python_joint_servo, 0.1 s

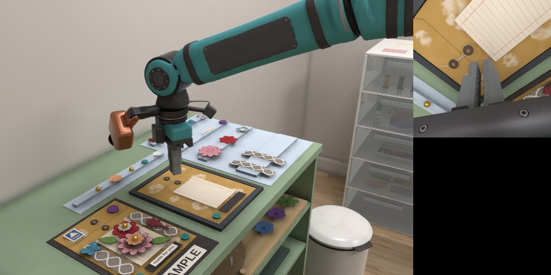R joints 3 4 108 0 68 -52, 676 -28 51, 0 1 -100, -75 66 0, 6. Camera 290 671 494, 36 -83 -42, -92 -39 -2
arm.servo_j([0.048, 0.071, 1.882, 0.008, 1.185, -0.900])
arm.gripper.move(0.006)

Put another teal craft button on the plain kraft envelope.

arm.servo_j([0.097, 0.184, 1.747, 0.004, 1.205, -0.948])
arm.gripper.move(0.008)
